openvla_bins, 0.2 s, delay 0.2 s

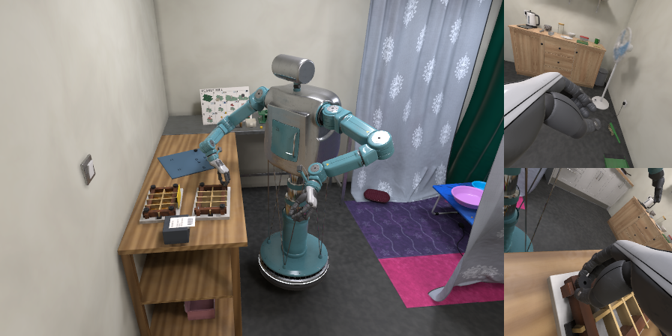R -158 81 1894, 1 88 48, 69 34 -64, 17, tips 15 30 124, 24 63 125, 7 62 125. L 164 186 1353, -75 66 -1, -39 -43 81, 13, tips 15 -33 124, 21 -61 125, 4 -61 125. Base. Camera 1020, -1 -88 -47

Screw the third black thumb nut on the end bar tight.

128 128 128 128 200 165 7 128 128 128 128 128 128 128 128 128 128 128 128 128 128 128 34 128 128 128 128 128 128 128 128 128 128 128 128
